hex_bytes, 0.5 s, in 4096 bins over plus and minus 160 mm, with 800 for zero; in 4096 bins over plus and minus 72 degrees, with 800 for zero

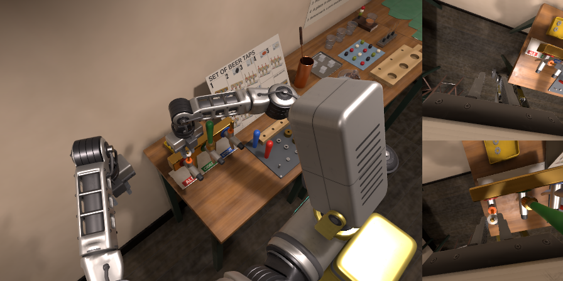R -100 822 521, 0 100 0, 76 0 65, 22. L -255 700 311, 0 100 0, 72 0 70, 34. Base. Camera 1052, -2 82 57, 100 3 0

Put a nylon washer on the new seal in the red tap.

8037F1A0B800800800FFF800800800800800800B1B800800800
